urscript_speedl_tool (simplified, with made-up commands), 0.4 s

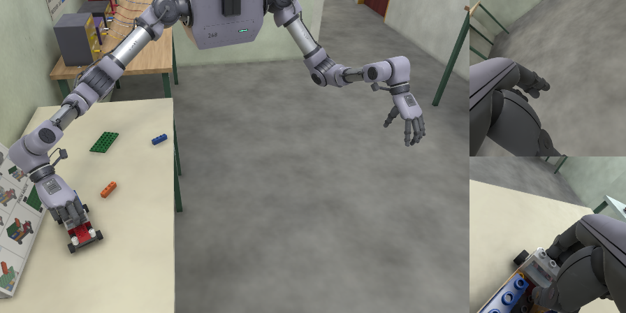R -461 772 690, 8 99 -9, 75 -12 -66, 21, tips 15 29 124, 22 65 126, 5 65 125, -11 40 66, -27 38 60. L 566 712 1021, 0 100 0, -39 0 92, 96, tips 15 12 123, 26 -105 124, 5 -106 125, -16 -106 122, -40 -102 103. Base. Camera 846, 0 62 78, 100 0 0

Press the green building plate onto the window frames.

right: speedl(in_tool([-0.002, 0.011, -0.097, 0.00, 0.00, 0.00]), a=5)
right: rq_move(199)
right: set_thumb([0.000, 0.000, 0.000])
right: set_index([0.000, 0.000, 0.000])
right: set_middle([0.000, 0.000, 0.000])
right: set_ring([0.000, 0.000, 0.000])
right: set_little([0.000, 0.000, 0.000])
left: speedl(in_tool([0.000, 0.000, 0.000, 0.00, 0.00, 0.00]), a=5)
left: rq_move(0)
left: set_thumb([0.000, 0.000, 0.000])
left: set_index([0.000, 0.000, 0.000])
left: set_middle([0.000, 0.000, 0.000])
left: set_ring([0.000, 0.000, 0.000])
left: set_little([0.000, 0.000, 0.000])
set_base([0.000, 0.000, 0.000])
